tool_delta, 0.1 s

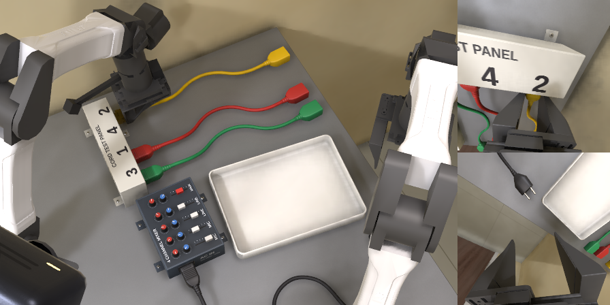R 264 1002 541, -2 100 0, -95 -2 31, 75. L -237 1092 723, 6 100 2, -40 1 92, 25. Camera 1120, -3 87 50, 100 3 0

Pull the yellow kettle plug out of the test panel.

L500500500500500502490
